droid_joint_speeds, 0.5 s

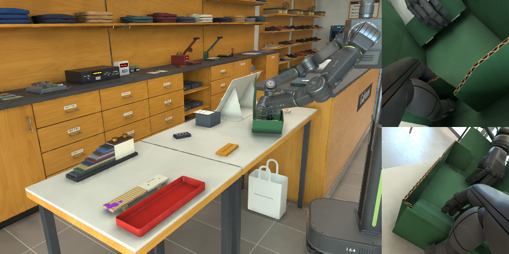R joints 48 25 -74 61 98 -58 -73, 483 -75 839, -11 0 -99, -5 100 1, 54, tips 13 5 105, 17 69 105, 3 75 105, -10 71 102, -24 69 92. L joints 34 27 -52 63 82 -50 -66, 516 131 815, 1 -3 -100, -29 96 -3, 0, tips 11 -32 103, 17 -42 105, 3 -41 104, -10 -41 101, -23 -40 92. Torso joints 860. Base. Camera 298 1811 1372, 34 -89 -31, -94 -35 -3

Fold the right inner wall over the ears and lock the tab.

[0.03, -0.11, -0.01, -0.24, 0.03, -0.14, -0.06, 0.53, -0.002, 0.007, 0.000, 0.000, -0.014, -0.001, 0.000, -0.011, 0.000, 0.000, -0.004, 0.000, 0.000, -0.013, 0.000, -0.01, 0.00, 0.00, 0.01, 0.00, 0.00, 0.01, 1.00, 0.000, 0.000, 0.000, 0.000, 0.000, 0.000, 0.000, 0.000, 0.000, 0.000, 0.000, 0.000, -0.001, 0.003, -0.002, 0.001, 0.000, 0.000, 0.000]
